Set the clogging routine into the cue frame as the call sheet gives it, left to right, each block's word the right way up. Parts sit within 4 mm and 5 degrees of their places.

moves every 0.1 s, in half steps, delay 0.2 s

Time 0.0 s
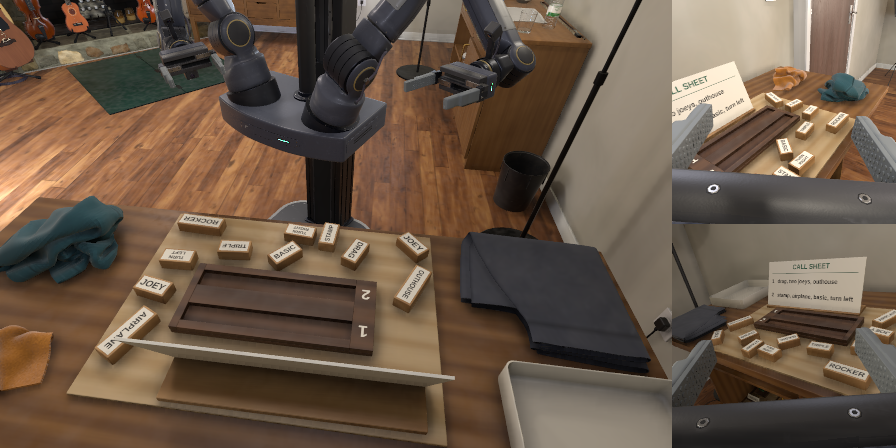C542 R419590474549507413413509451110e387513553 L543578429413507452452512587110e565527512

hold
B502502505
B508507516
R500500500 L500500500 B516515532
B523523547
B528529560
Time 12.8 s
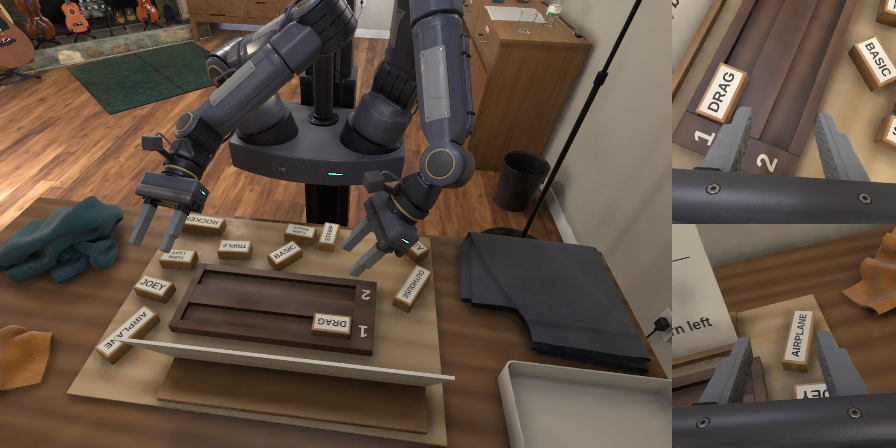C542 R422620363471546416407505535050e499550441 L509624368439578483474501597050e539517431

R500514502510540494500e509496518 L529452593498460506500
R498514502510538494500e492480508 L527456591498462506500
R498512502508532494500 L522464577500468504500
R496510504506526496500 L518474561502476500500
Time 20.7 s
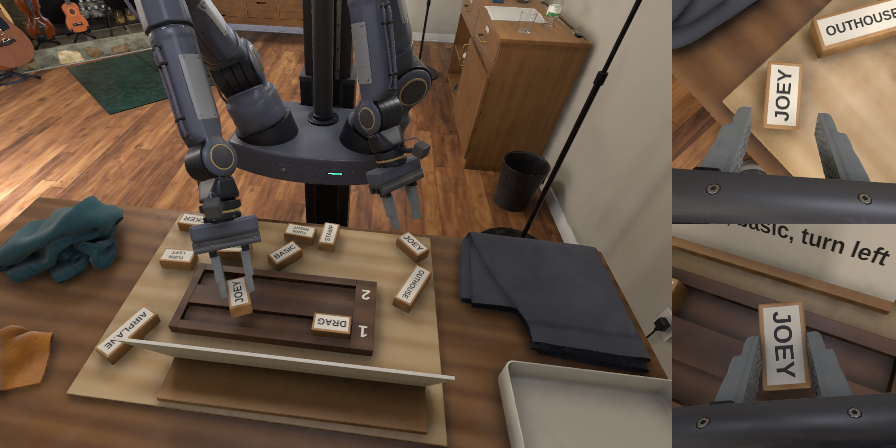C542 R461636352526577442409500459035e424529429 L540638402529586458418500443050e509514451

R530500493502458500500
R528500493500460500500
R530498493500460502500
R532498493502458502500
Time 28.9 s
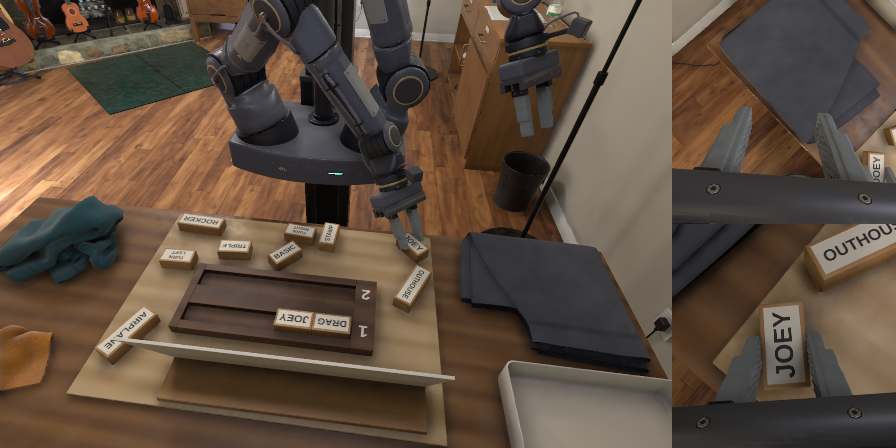C542 R544648397534580451418500443035e477538431 L595587411529586458418500443050e510510466

R465446481500528500500
R455468475500536500500
R453486472500540500500
R449496470498542500500
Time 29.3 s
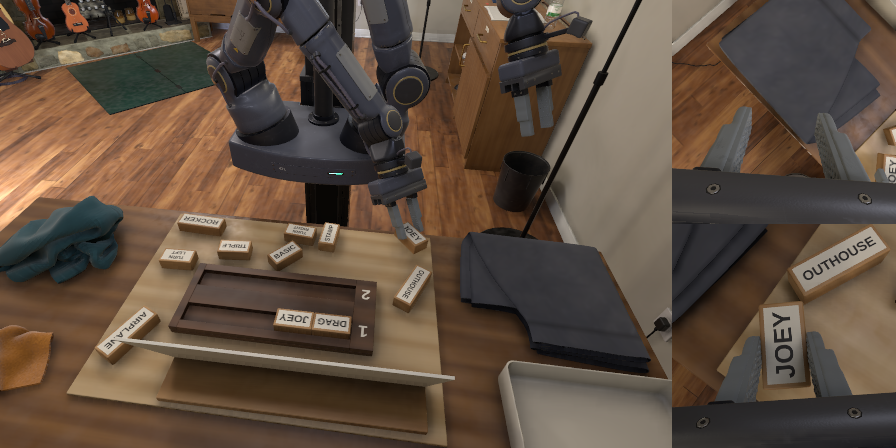C542 R538637393526580446410500456035e473531435 L594586411529586458418500443050e510510466

R449498472498542500500
R449498472500542500500
R451498470500542500500
R449498470500542500500
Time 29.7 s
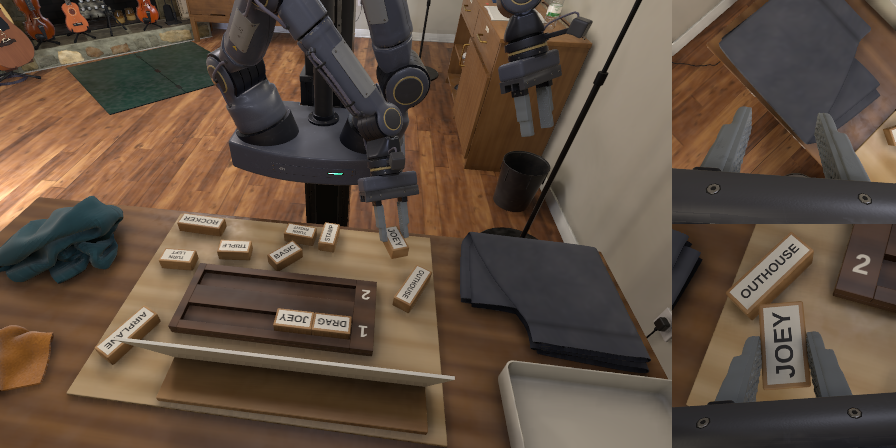C542 R529637388512580441402500481035e473531435 L595586411530586458418500443050e510510466

R451498472500542502500
R449498472500542500500
R451498472500540500500
R449498470498542500500
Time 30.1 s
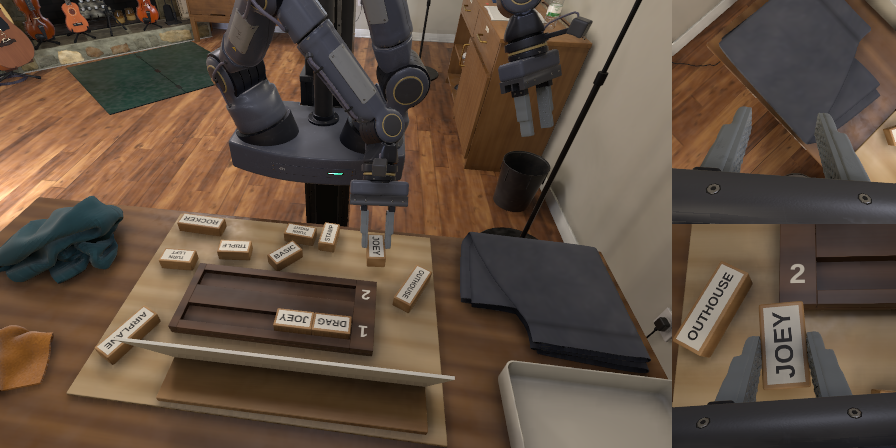C542 R518637381491580441401500515035e473532434 L595586411529586458418500443050e510510466

R449498470498542502500
R451498472500540500500
R451498472500540500500
R449498470500542500500
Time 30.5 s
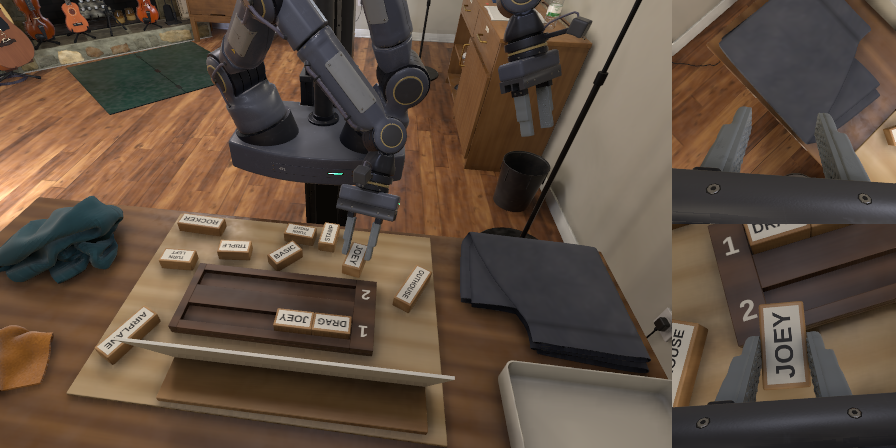C542 R509637375476580444408500540035e473535431 L595586411529586458418500443050e510510466

R449498470498542500500
R449498470498542500500
R451500472500540500500
R451498470500542500500
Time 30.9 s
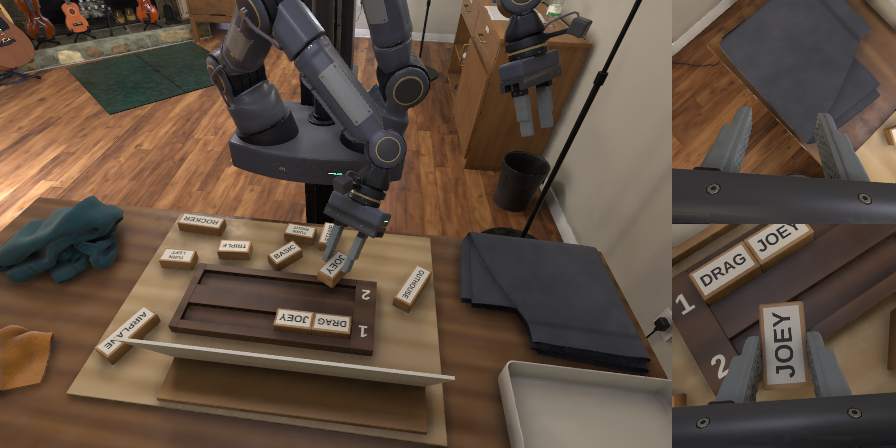C542 R498637368459580455426500568035e472539427 L594586411530586458418500443050e510510466

R449498470500542500500
R449498470500542500500
R451498472500540500500
R449498472498540500500
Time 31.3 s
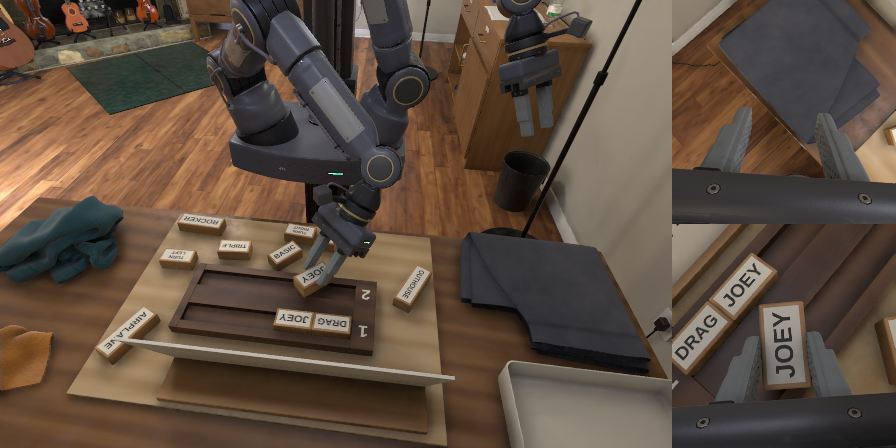C542 R489637362449580468446500584035e470545422 L594586411529586458418500443050e510510466

R451498472498540502500
R451498472500540502500
R451500472500540500500
R449498470500542500500
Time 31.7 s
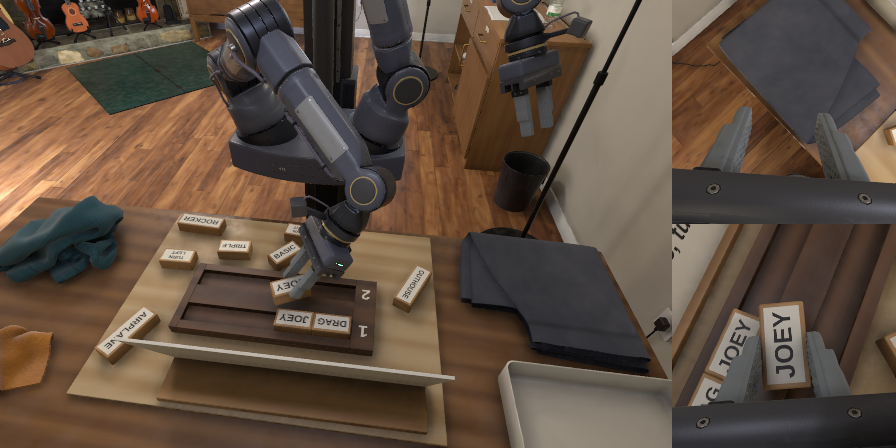C542 R479637356441579484473500596035e468552417 L594586411530586458418500443050e510510466

R451498472498540500500
R457498477500534500500
R465498483500526500500
R480498491500516500500
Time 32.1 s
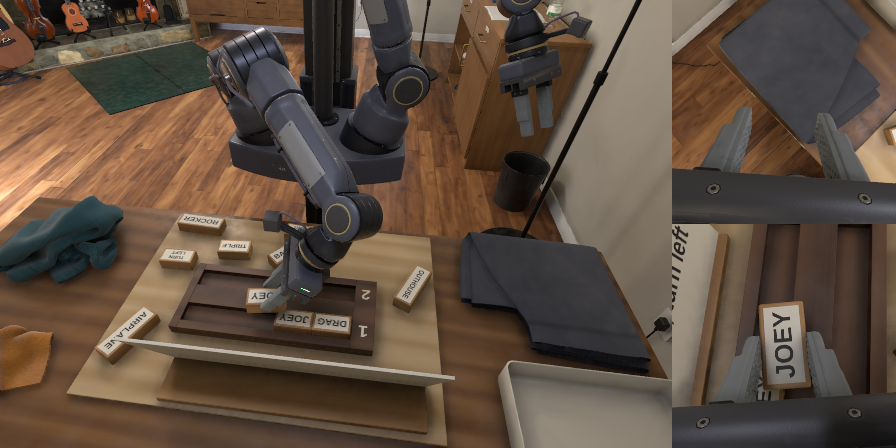C542 R469637350439580501502500600035e466562411 L594586411529586458418500443050e510510466

hold
R500498502
hold
R500502502
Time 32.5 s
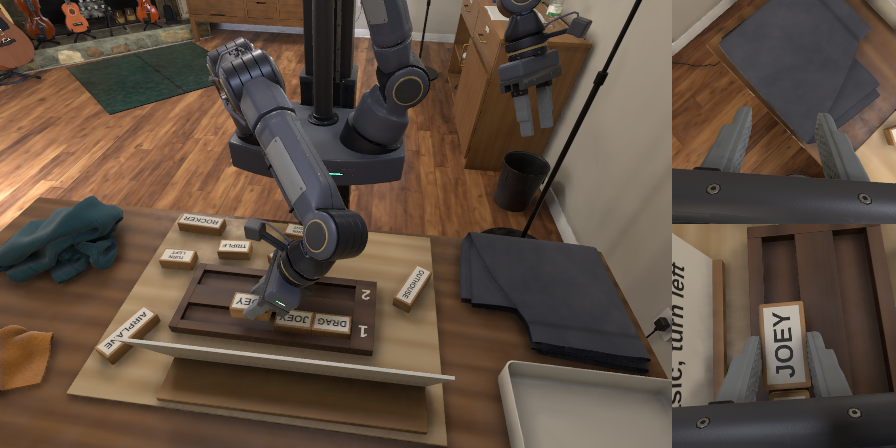C542 R466637348440580507512500599035e465566410 L594586411530586458418500443050e510510466

R502512500
R502524500
R502532500
R502530502
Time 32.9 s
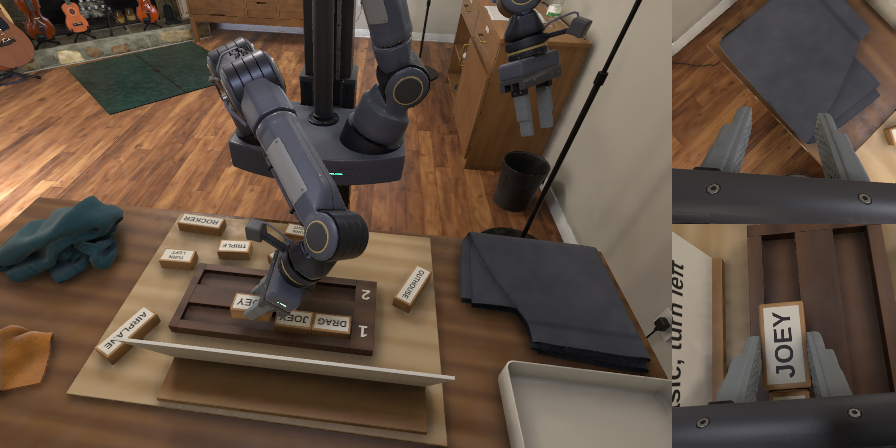C542 R466639348440580507511500599035e466568409 L594586411530586458418500443050e510510466

R502526502
R500518502498502500515
R500512502
R498504502500500500500
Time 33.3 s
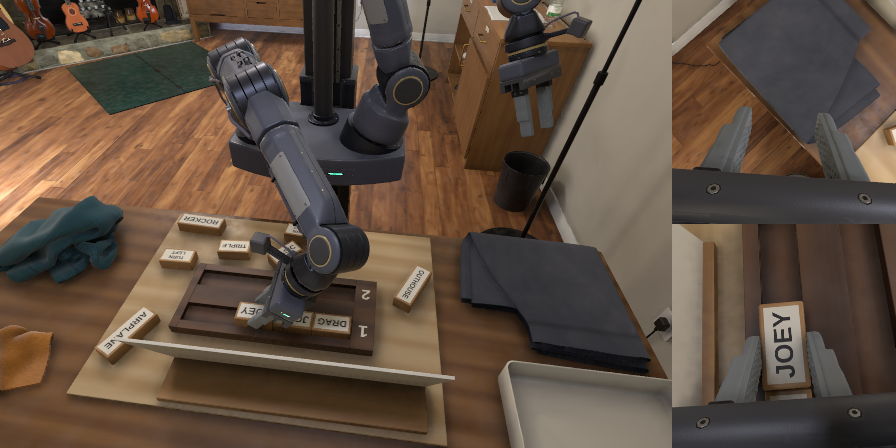C542 R467645348440580507511500599035e467572409 L594586411530586458418500443050e510510466

hold
hold
hold
R500498502
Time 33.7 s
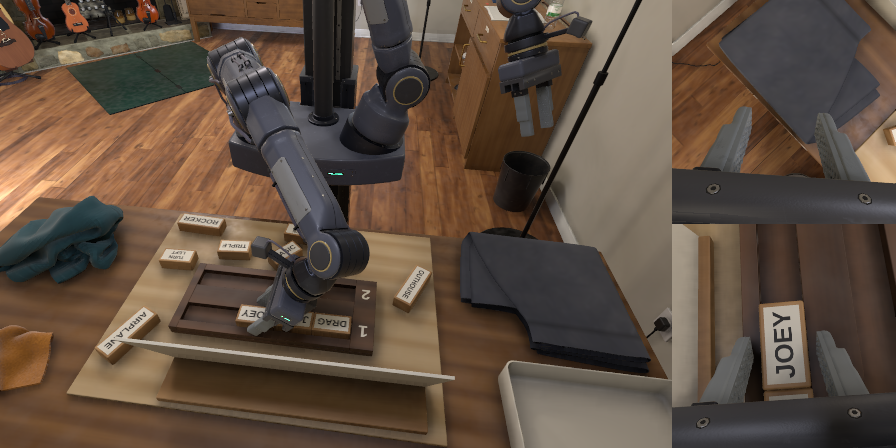C542 R467646348440579507512500599050e467573409 L594586411530586458418500443050e510510466

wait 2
R512470506500494500500 L492506510500514500500
R528444513500488500500 L483512517500526500500
R559444524500478500500e529444529 L477516525498534500500
R581472533500468500500 L475518525498536500500
R595490537500462502500 L475520525500536500500
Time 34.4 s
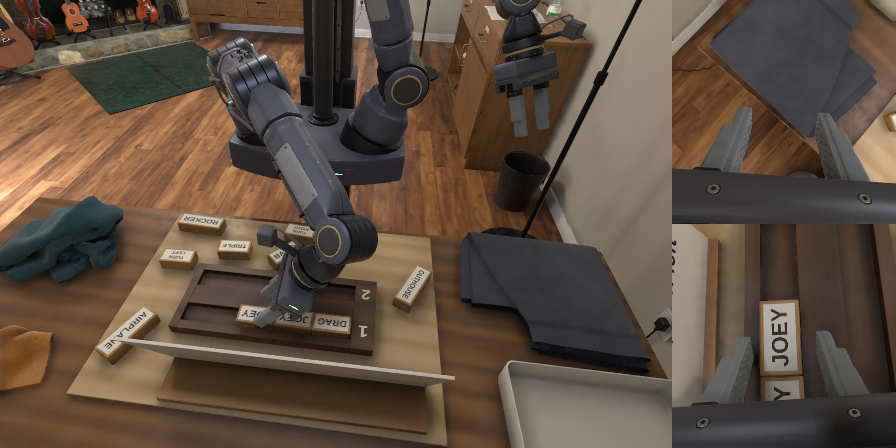C542 R473638350439580502504500600050e469565411 L592588414523586454411500455050e513508472

R595498535500462500500 L475518523502536500500
R597500537500460500500 L473518525500538500500
R593500537500462500500 L475518525500536500500
R597500537500460500500 L475518525500538500500
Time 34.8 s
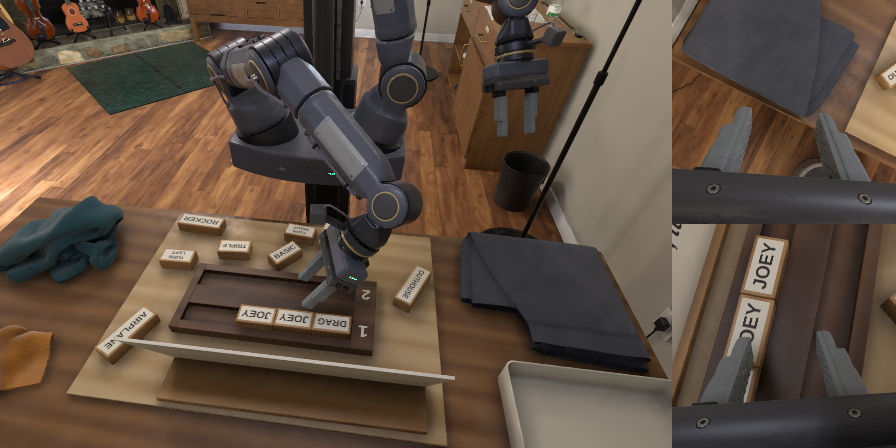C542 R492637357440579486477500597050e479559418 L587593418510586450402500480050e519507480

R597500537500460500500 L475516525500538500500
R593498537498462500500 L473518525500538500500
R593498537498462500500 L473518525500536500500
R595500535498460500500 L475518523500536500500
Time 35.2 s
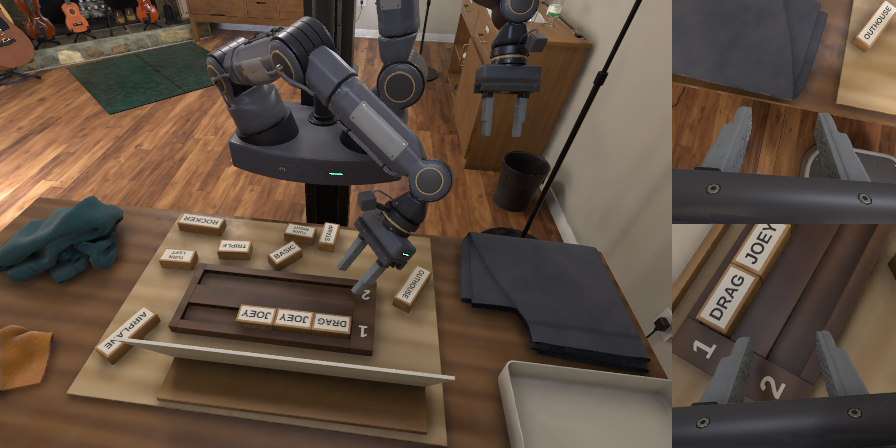C542 R514637365447579468448500585050e487557425 L582597423495586449401500510050e525506485

R597500537500460500500 L477516523500534500500e526496499
R595500535500462500500 L479514521502530500500
R593498535500464500500 L481512517502524500500
R579498531498468500500 L488506510500514500500
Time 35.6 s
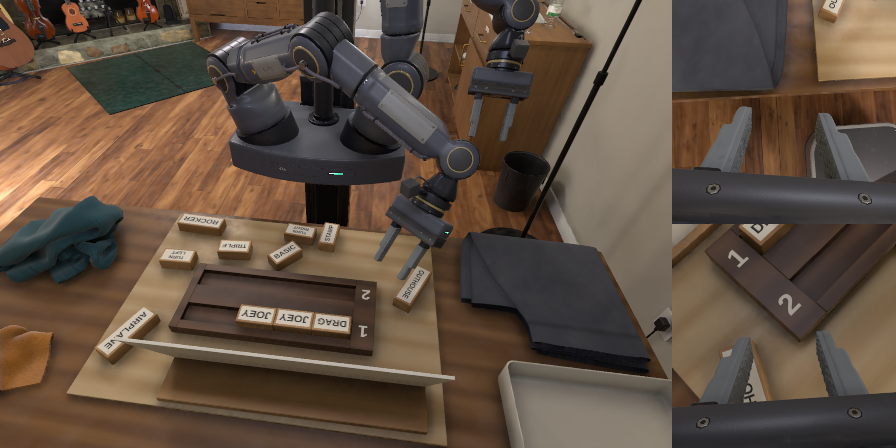C542 R532638371456578456429500570050e496558432 L578600427485586451405500530050e529505486

R561498526498474500500
R532500515 L498498502
R512500506500494500500 L498498502500500500500
hold
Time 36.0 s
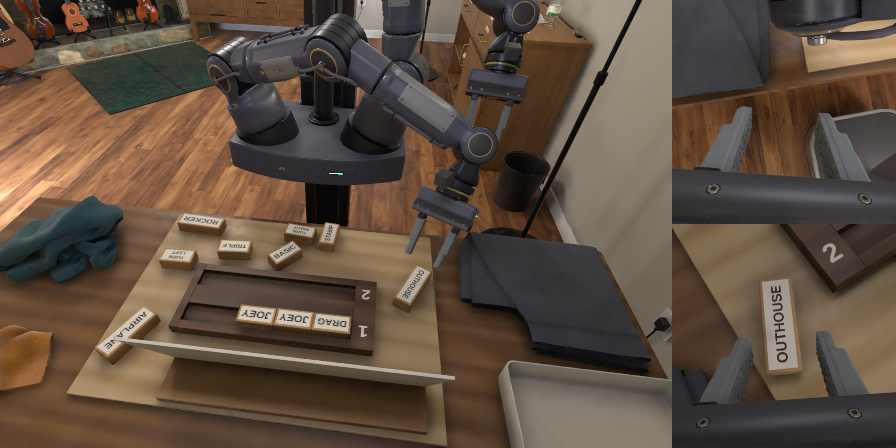C542 R545638376465578448417500556050e501560436 L577601428481586452407500536050e531505486

hold
R487522484e498510496
R475544467500500498500
R471552465
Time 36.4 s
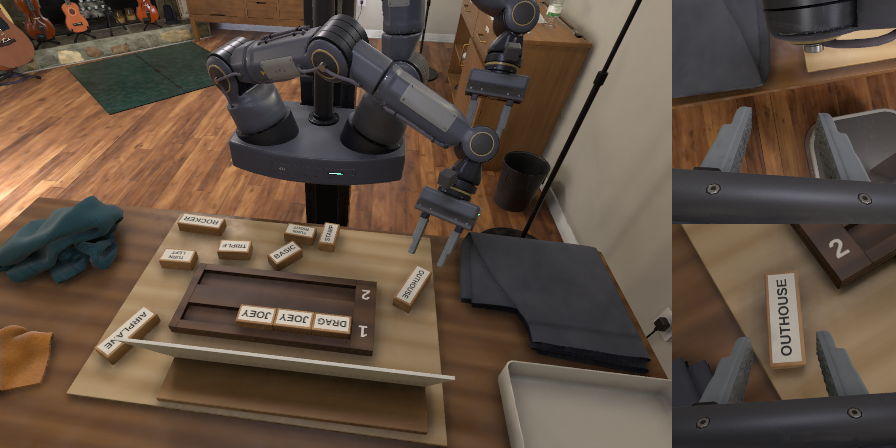C542 R545639375465578448417500556050e501561436 L577601428481586452407500536050e531505486

R475542471500500500460
R487526484500500500460
R492512492500500500460
R498500500498500500460
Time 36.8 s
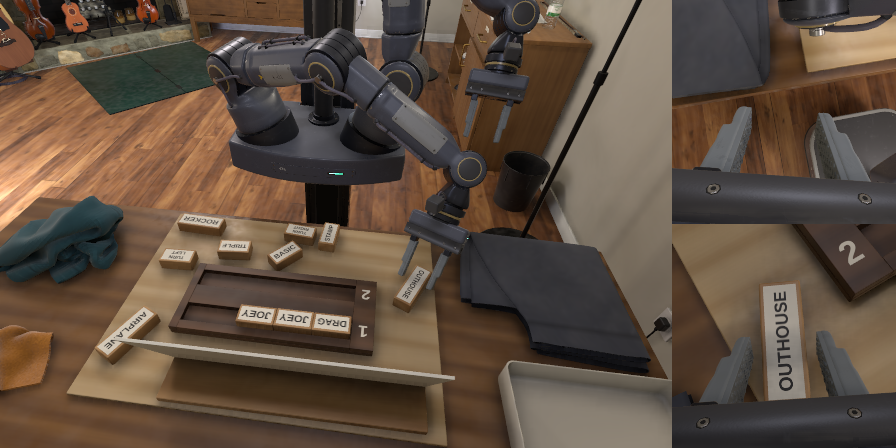C542 R540648369465578448417500556036e500566432 L577601428481586452407500536050e531505486

hold
hold
R498500502
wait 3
R498478502
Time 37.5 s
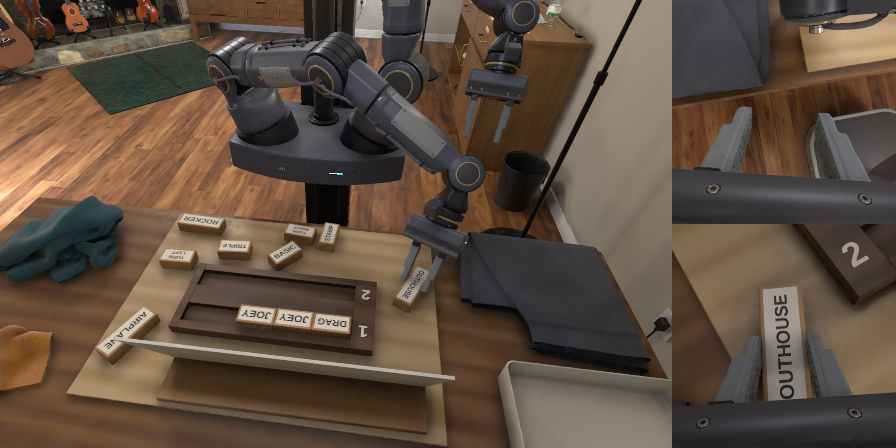C542 R540648368465578448417500556035e500566432 L577601428481586452407500536050e531505486

R492454502500502500500
R466440495500510498500
R432446490500522500500
R402464483500532500500
R391484482500536500500
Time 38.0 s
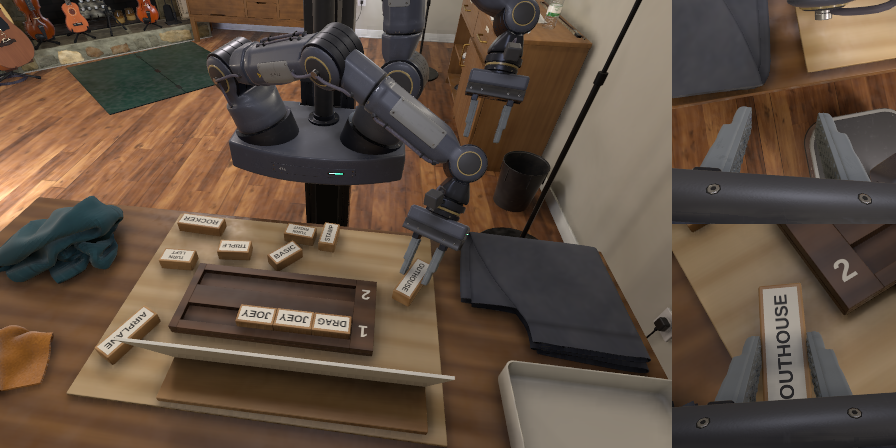C542 R536640368463578449420501560035e495558431 L577601428481586452407500536050e531505486

R383494480500538500500e455476475
R387496480500536502500e459482479
R387498480500538502500
R389498482500538500500
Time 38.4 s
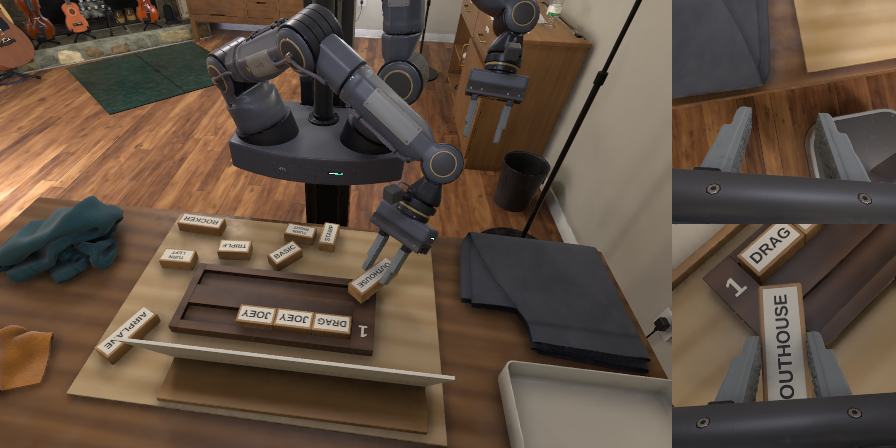C542 R511637363450578462440500580035e485552426 L576601428481586452407500536050e531505486

R387498482500538500500
R385496480500536500500
R387498480500536500500
R389498480500536500500
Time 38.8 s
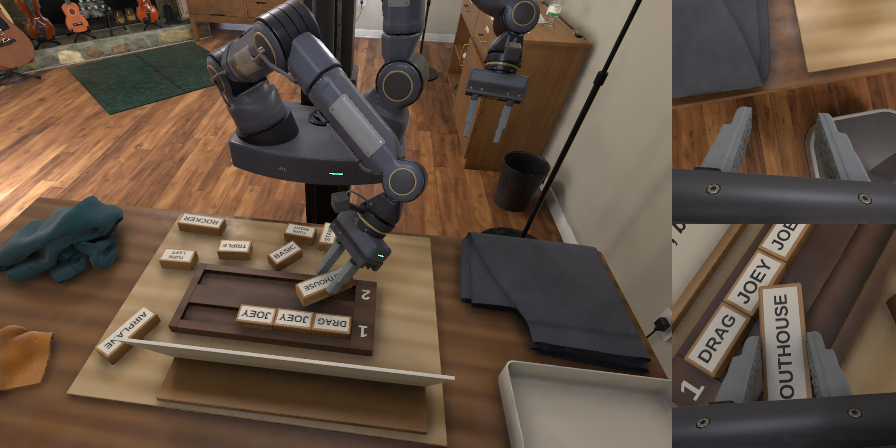C542 R488637359442578477463500593035e475551420 L577601428481586452407500536050e531505486

R389498480500538500500
R387498480500538500500
R389498482500536502500
R397498483500534502500
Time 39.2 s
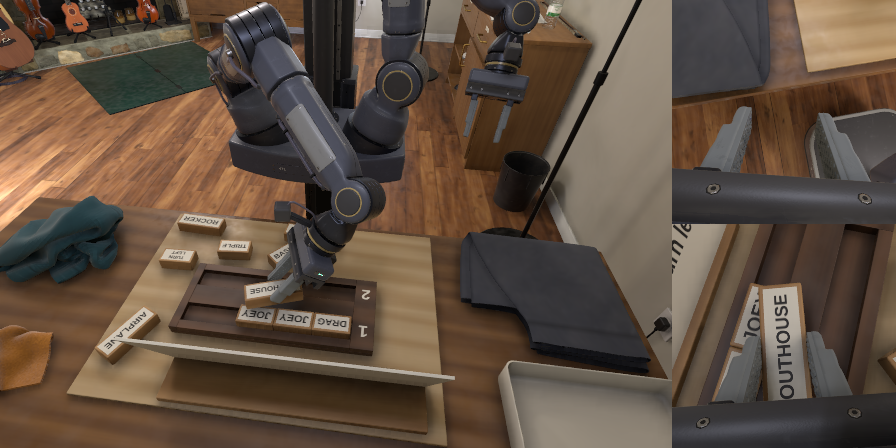C542 R465637354438578493488500599035e463552415 L577601428481586452407500536050e531505486

R408498485500530502500
R428498488498522500500
R458498495498512500500
Re500502498
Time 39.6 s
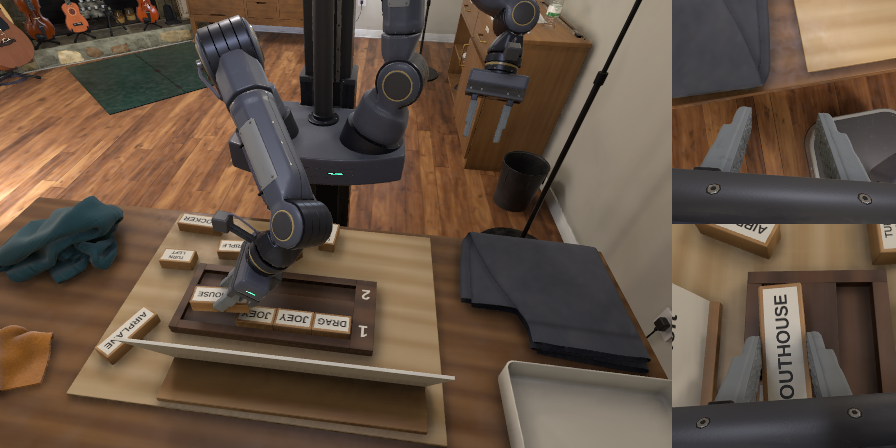C542 R448637351437578505508500600035e454555411 L576601428481586452407500536050e531505486

hold
R500498502500500500500
R498500502
R502510500
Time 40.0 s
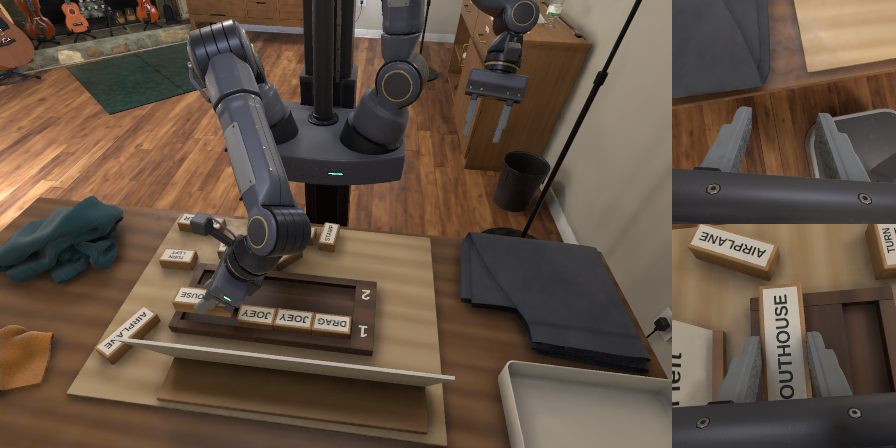C542 R445637351437578507511500599035e454555411 L577601428481586452407500536050e531505486

R506522500
R504530500
R502530502
R500524502
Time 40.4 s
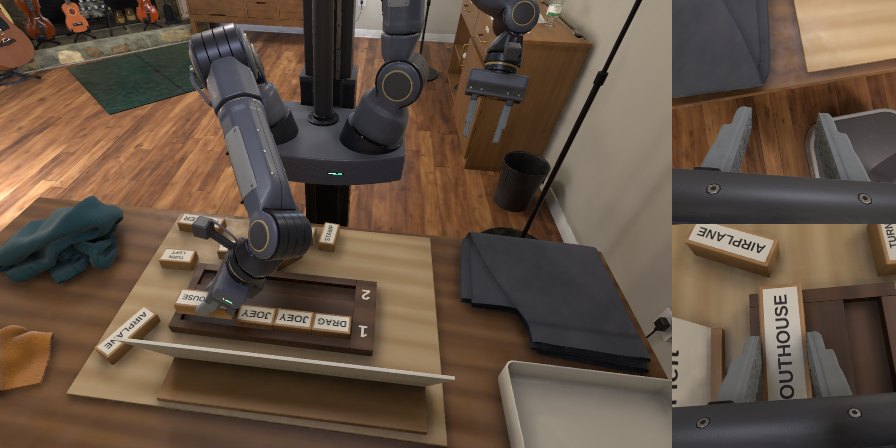C542 R445641350437578507512500599035e455558410 L576601428481586452407500536050e531505486

R500520502500500500515
R500510502
R500504502
hold
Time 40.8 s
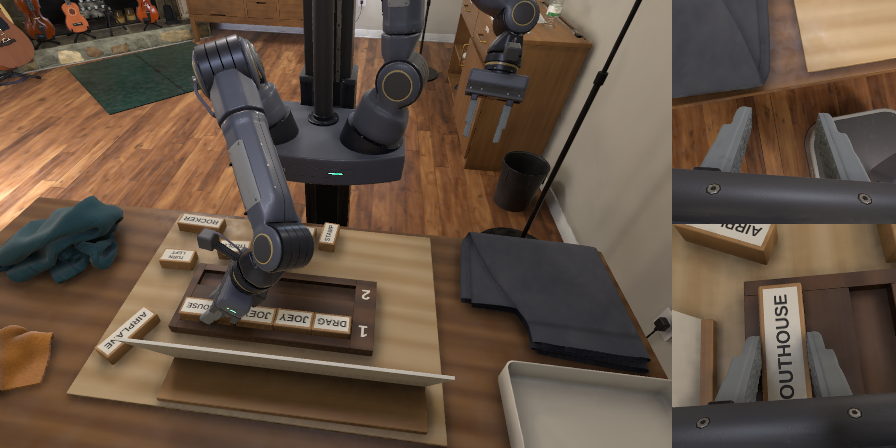C542 R445645350437578507512500599035e455561409 L576601428481586452407500536050e531505486

hold
hold
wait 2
R508470512500494498494
R519444525500486498500
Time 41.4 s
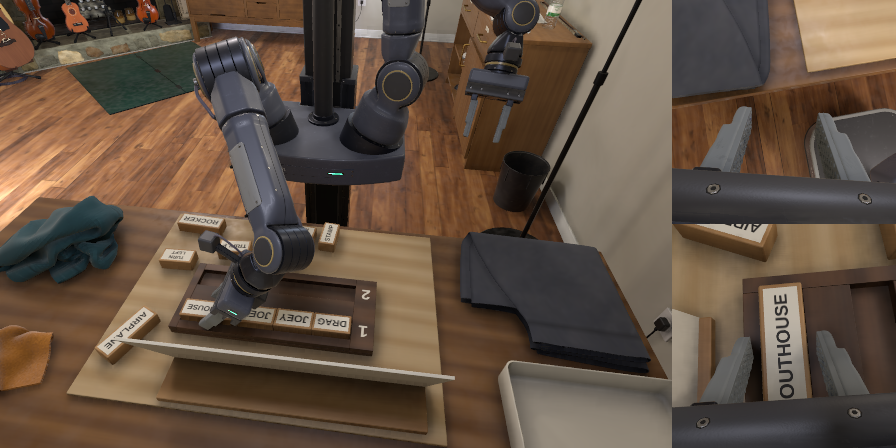C542 R445646350437578507512500599050e455561409 L576601428481586452407500536050e531505486

R535448541500474498500
R544476553500464498500
R550494558500458496500
R552498560500458496500
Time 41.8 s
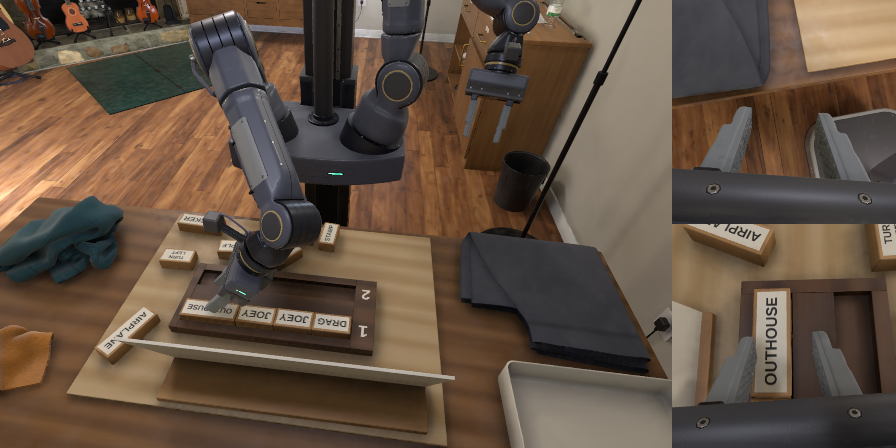C542 R452637358438578497495500600044e456547415 L576601428481586452407500536050e531505486

R552500562502460496500
R552498562502460498500e519456541
R552500560502458498500
R552500560500458496500
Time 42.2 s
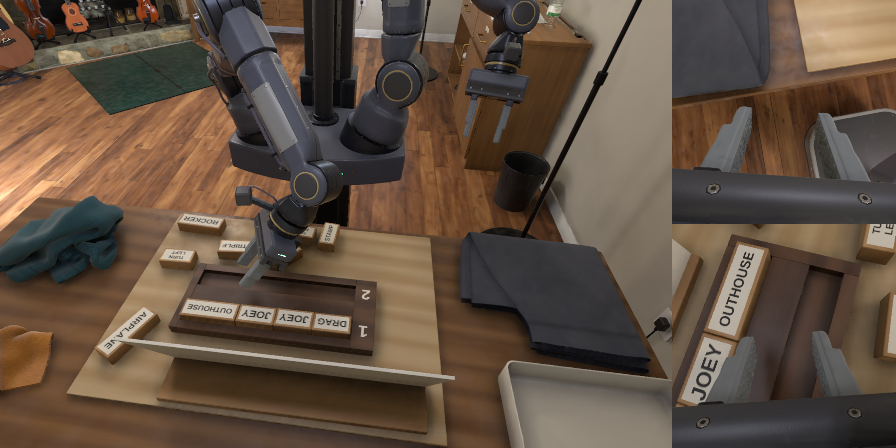C542 R461637368443580482469500595044e458536424 L576601428481586452407500536050e531505486

R550500560502460496500
R550498560502460498500
R552498560502460498500
R552500560502458496500
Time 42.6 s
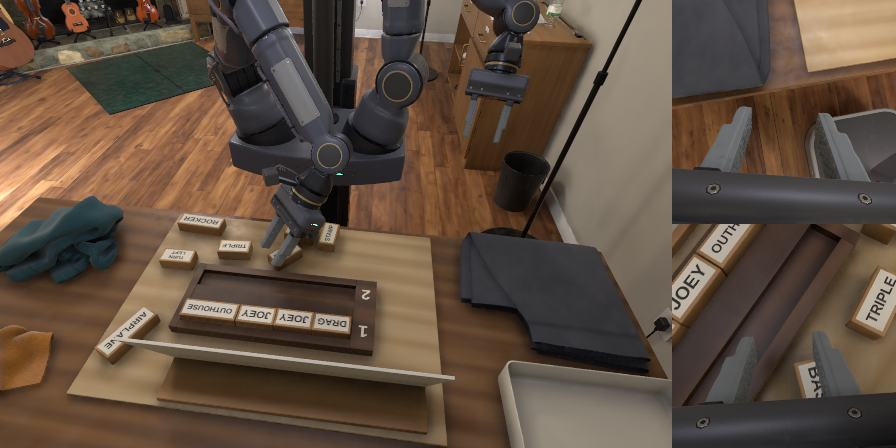C542 R472638380452581466442500582044e461529431 L576601428481586452407500536050e531505486

R552500560502458498500
R550500560502460498500
R550500560504460498500
R552500560504458498500
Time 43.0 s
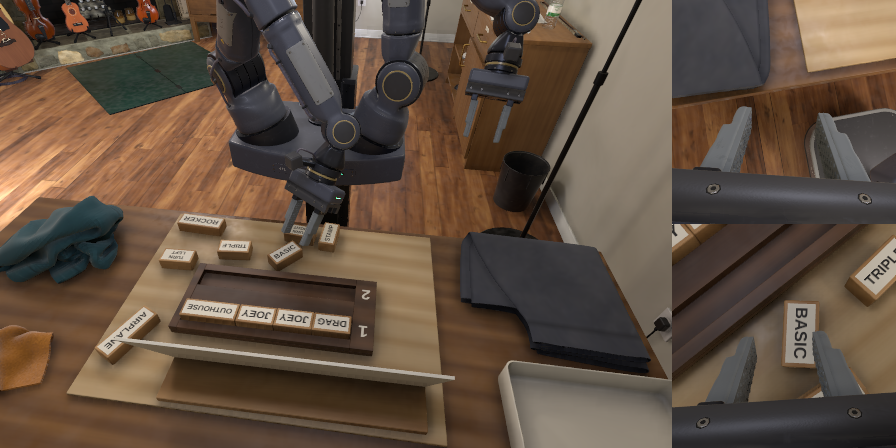C542 R483638392465582455421500561044e464525438 L576601428481586452407500536050e531505486

R552500560502458498500
R550500558502460498500
R542498549502466498500
R533498539502472500500
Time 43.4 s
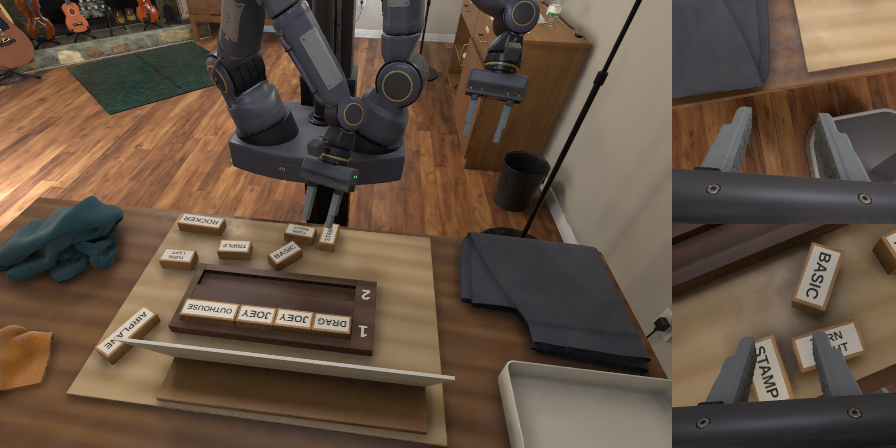C542 R494638404480583448407500536044e466522443 L577601428481586452407500536050e531505486

R519500525502484500500
R506500510
hold
hold
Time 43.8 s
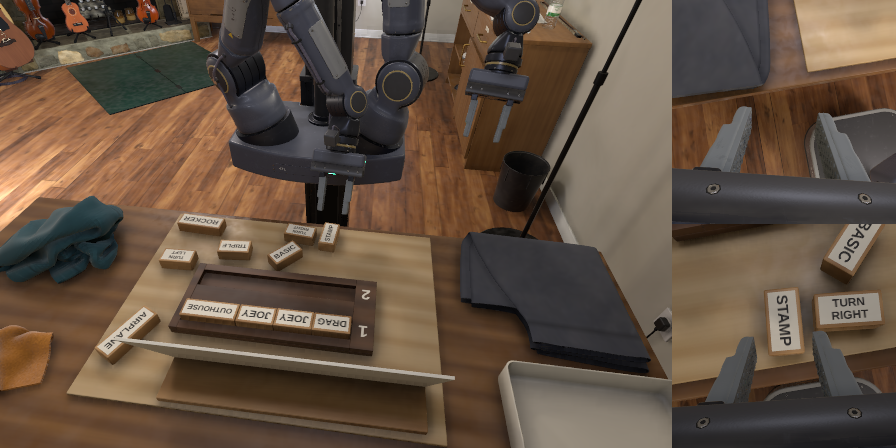C542 R500638411489584447402500520044e467521445 L577601428481586452407500536050e531505486

R496520488
R495538474500498498500
R493540474
R495528480
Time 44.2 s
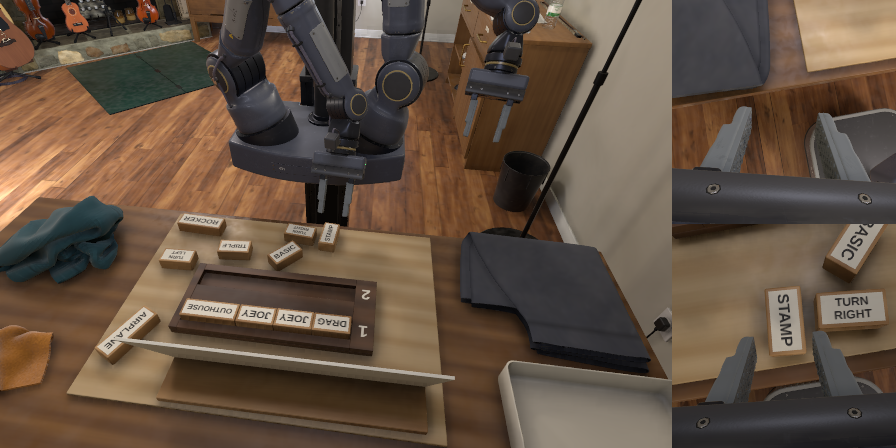C542 R499643407490584447402500519044e469523443 L577601428481586452407500536050e531505486

R496524486
R496522488500500500460
R496518490500500500460
R496510494500500500460
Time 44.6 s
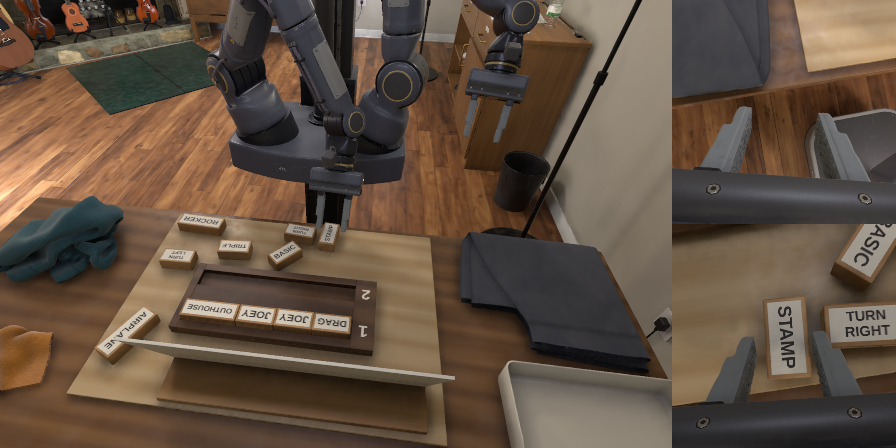C542 R499648404490584447402500519044e472527439 L577601428481586452407500536050e531505486

R498504498
R498502500500500500490
R498502500500500500490
R498502500500500500490
hold
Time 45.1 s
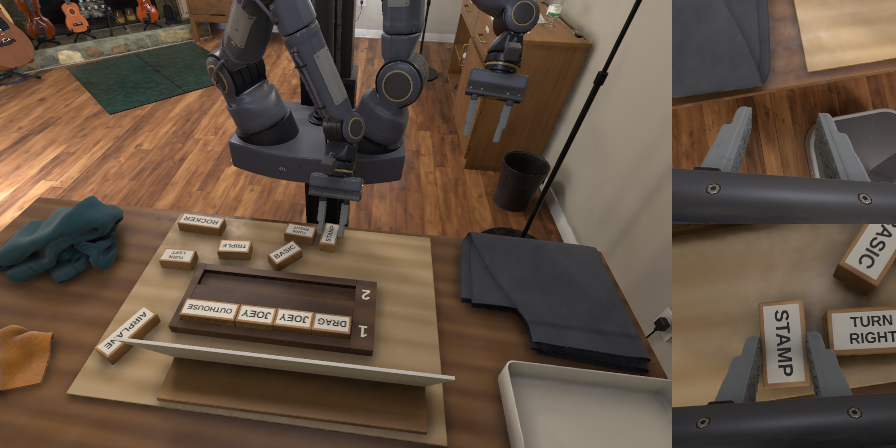C542 R499649403490584447402500519035e472528438 L577601428481586452407500536050e531505486

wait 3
R498478502
R498454500500498500500
R498442490498486500500
R499448478496474500500
R501466472496466500500
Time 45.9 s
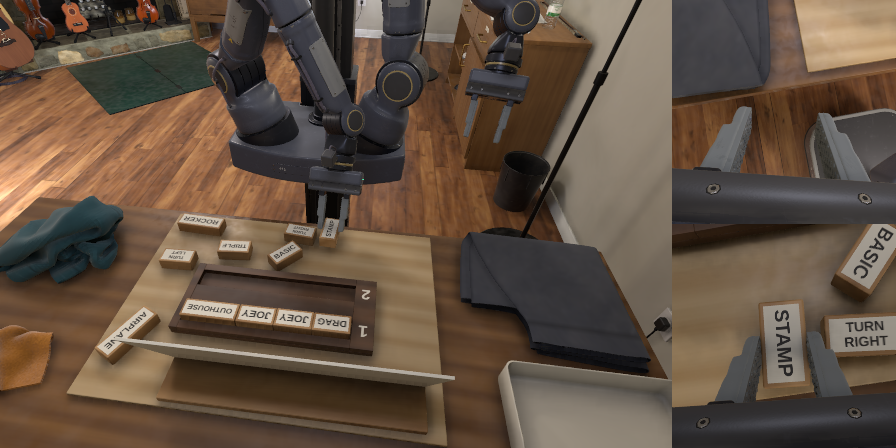C542 R499642403492584447401500516035e467524441 L577601428481586452407500536050e531505486

R501482468496460500500
R501494468496460500500
R501496468494460500500
R501496468496460500500
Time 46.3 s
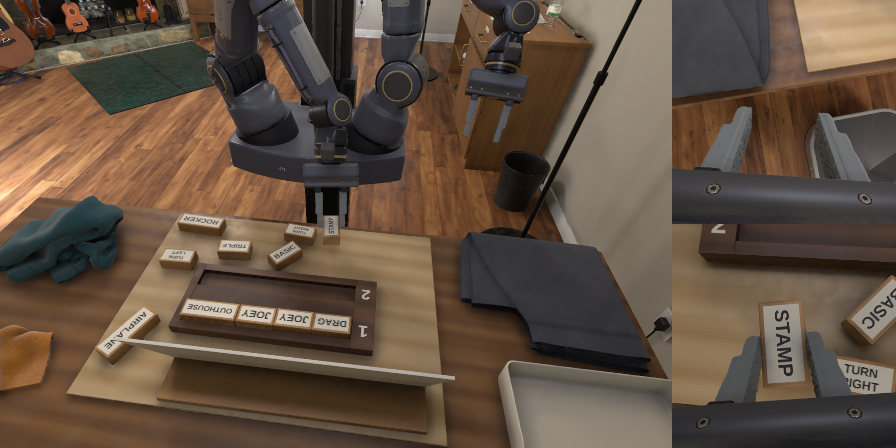C542 R499637395508583444401500486035e458521441 L576601428481586452407500536050e531505486

R501496468496458498500
R501498468496460498500
R501498468498460498500
R503496468498460498500
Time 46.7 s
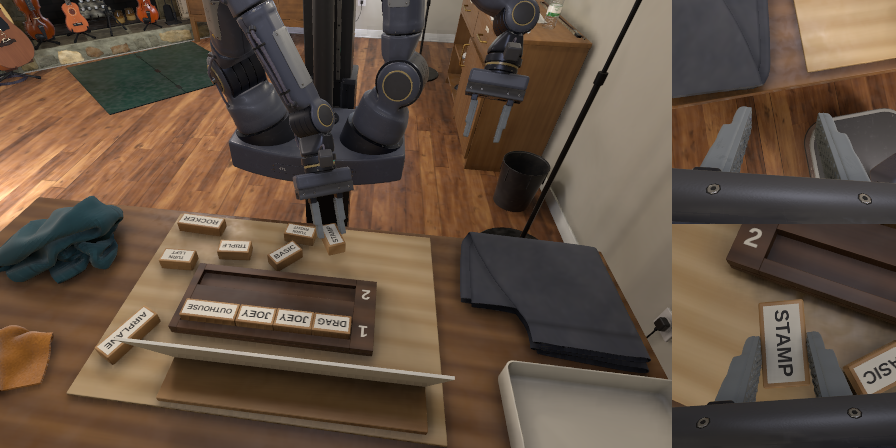C542 R500637389523581446408500462035e450522437 L576601428481586452407500536050e531505486

R501496468498460498500
R501498468498460498500
R503498466498460500500
R503498468500460500500
